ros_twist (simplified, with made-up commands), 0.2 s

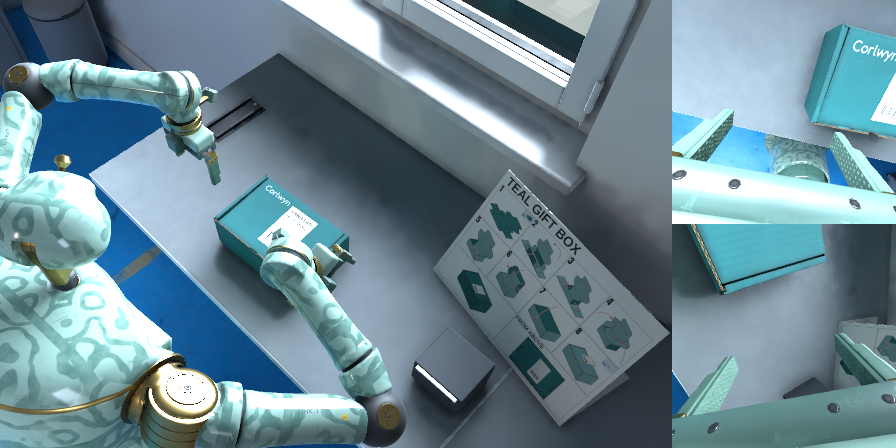R 502 -215 166, 47 -6 -88, 88 -10 47, 110. L 531 178 209, -1 -1 -100, -7 -100 1, 110. Base. Camera 30 -616 1261, 44 36 -82, 63 -78 0

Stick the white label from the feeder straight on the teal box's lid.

right_twist: {linear: {x: 0.000, y: 0.000, z: 0.000}, angular: {x: 0.00, y: 0.00, z: 0.00}}
right_gripper: {position: 0.110}
left_twist: {linear: {x: -0.006, y: 0.125, z: 0.020}, angular: {x: 0.00, y: 0.00, z: 0.00}}
left_gripper: {position: 0.110}
cmd_vel: {linear: {x: 0.000, y: 0.000}, angular: {z: 0.00}}
